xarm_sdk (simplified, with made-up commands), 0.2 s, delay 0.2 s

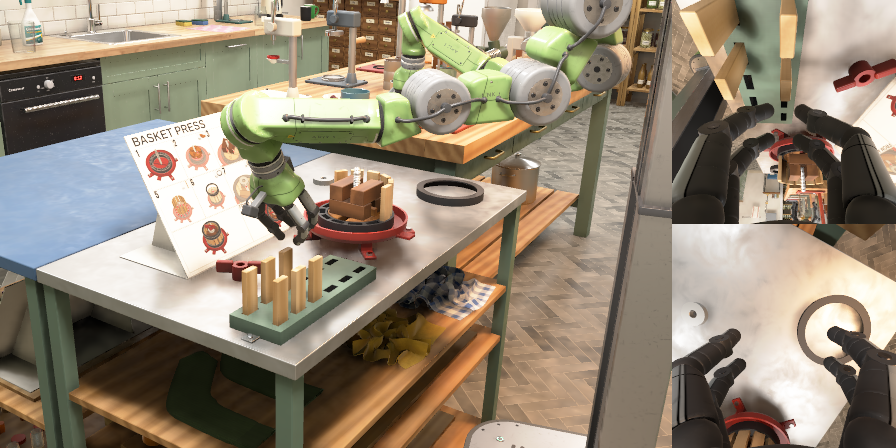R 479 -340 193, 5 -19 -98, -98 -21 -1, 89, tips 19 -52 147, 18 53 147, -18 53 147, -18 -52 147. L 533 366 138, -12 -45 -88, 97 -25 0, 20, tips 18 18 146, 18 -18 146, -18 -18 147, -18 18 147. Base. Camera 87 1549 630, 28 -89 -36, -95 -30 2
right.set_servo_cartesian([479.4, -340.3, 193.2, -179.6, -11.0, -78.1])
right.set_gripper_position(602)
right.move_thumb(18.5, -52.5, 147.0)
right.move_index(18.4, 52.9, 146.7)
right.move_middle(-18.4, 52.9, 146.9)
right.move_ring(-18.4, -52.5, 146.9)
left.set_servo_cartesian([533.1, 366.2, 138.2, -179.9, 27.8, 75.3])
left.set_gripper_position(136)
left.move_thumb(18.2, 18.0, 146.4)
left.move_index(18.4, -18.2, 146.5)
left.move_middle(-18.4, -17.5, 146.9)
left.move_ring(-18.4, 18.1, 146.8)
base.move(0.0, 0.0, 0.0)

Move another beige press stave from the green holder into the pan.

right.set_servo_cartesian([479.3, -340.5, 193.2, -179.6, -11.0, -78.1])
right.move_thumb(18.5, -52.6, 146.9)
right.move_index(18.4, 53.3, 146.7)
right.move_middle(-18.4, 53.3, 146.8)
left.set_servo_cartesian([535.5, 375.6, 114.5, -180.0, 26.9, 75.3])
left.set_gripper_position(77)
left.move_thumb(18.2, 13.8, 146.3)
left.move_index(18.4, -13.2, 146.5)
left.move_middle(-18.4, -11.5, 146.9)
left.move_ring(-18.4, 13.0, 146.8)
base.move(-0.1, -0.2, 0.0)
